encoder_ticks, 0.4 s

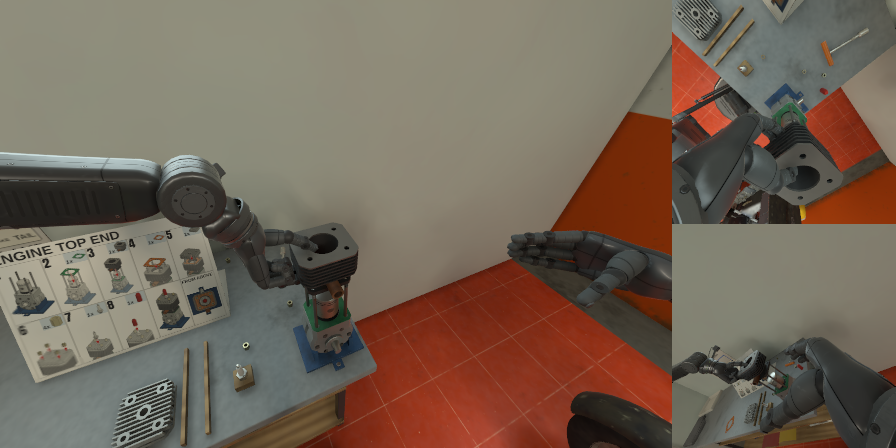R joints 25 127 -62 118 34 60 137, 281 -353 370, 0 98 -17, 100 -2 -6, 96, tips 15 -12 123, 21 106 124, 4 106 125, -13 107 122, -28 104 102. L joints 122 34 -114 114 115 -47 172, 412 -12 309, 20 -89 -42, 8 -41 91, 39, tips 16 -25 123, 23 -80 125, 5 -79 125, -10 -43 56, -22 -42 51. Torso joints 383. Base. Camera 78 -15 638, 79 -12 -61, -15 -99 0
2338,3497,1345,3390,2429,2732,3604,96,15,-12,123,21,106,124,4,106,125,-13,107,122,-28,104,102,3435,2431,748,3343,3361,1511,4007,39,16,-25,123,23,-80,125,5,-79,125,-10,-43,56,-22,-42,51,383,0,0,2048

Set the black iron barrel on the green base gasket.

2338,3497,1343,3391,2429,2732,3603,96,15,-12,123,21,106,124,4,106,125,-13,107,122,-28,104,102,3437,2430,724,3352,3355,1545,4006,25,20,-60,109,21,-52,119,5,-53,117,-11,-42,56,-21,-41,51,383,0,0,2048
